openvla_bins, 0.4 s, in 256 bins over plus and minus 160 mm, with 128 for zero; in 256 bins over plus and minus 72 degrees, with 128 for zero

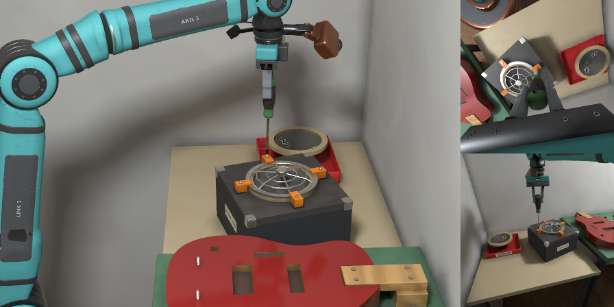R 88 -148 1790, 1 88 47, 13 -46 88, 31. Base. Camera 1814, -2 -88 -47

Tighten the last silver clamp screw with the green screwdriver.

129 127 129 127 52 88 52 128 128 128
